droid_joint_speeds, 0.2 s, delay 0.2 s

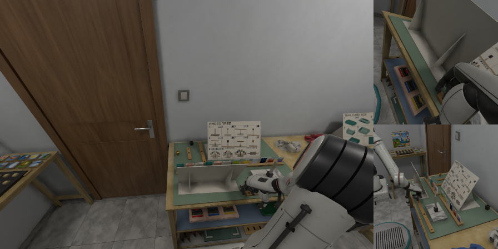R joints 56 15 129 34 54 -139, 371 -257 33, -6 -3 -100, 86 51 -7, 49, tips 21 18 176, 21 114 178, 9 62 105, -14 57 94, -30 55 85. Torso joints 527. Base. Camera 29 147 775, 84 -8 -53, -9 -100 0

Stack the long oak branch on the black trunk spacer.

[0.02, 0.03, -0.04, -0.02, 0.02, 0.00, 0.64, 0.000, 0.000, 0.000, 0.000, 0.000, 0.000, 0.000, 0.000, 0.000, 0.000, 0.000, 0.000, 0.000, 0.000, 0.000, 0.000, 0.000, 0.000, 0.00]
